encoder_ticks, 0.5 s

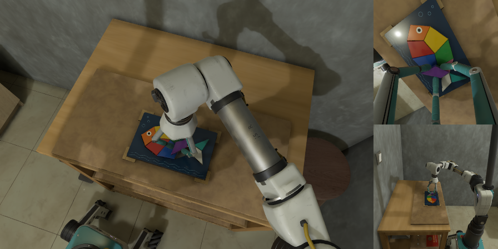R joints 106 53 -81 110 -84 101 -69, 497 -184 63, 0 0 -100, 59 -81 0, 26, tips 0 -19 199, 17 9 199, -17 10 199. Torso joints 198. Base. Camera 292 -288 734, 37 15 -92, 44 -90 3
3249,2656,1129,3299,1095,3194,1265,26,0,-19,199,17,9,199,-17,10,199,198,0,0,2048

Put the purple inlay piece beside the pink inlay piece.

3237,2679,1124,3307,1081,3187,1276,12,0,-15,198,12,7,198,-12,7,198,198,0,0,2048
